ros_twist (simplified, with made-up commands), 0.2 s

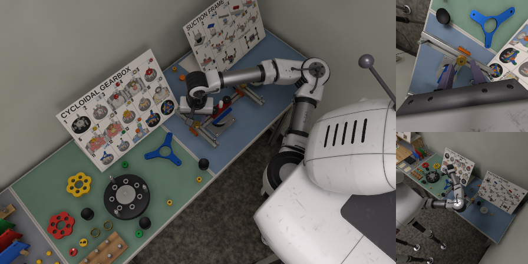R 625 -32 178, 0 -1 -100, 73 68 0, 38. Base. Camera 217 385 1227, 31 -33 -89, -71 -71 1

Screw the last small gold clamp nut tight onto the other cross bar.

twist: {linear: {x: -0.005, y: -0.001, z: -0.088}, angular: {x: 0.01, y: 0.01, z: 0.03}}
gripper: {position: 0.038}
cmd_vel: {linear: {x: 0.000, y: 0.000}, angular: {z: 0.00}}
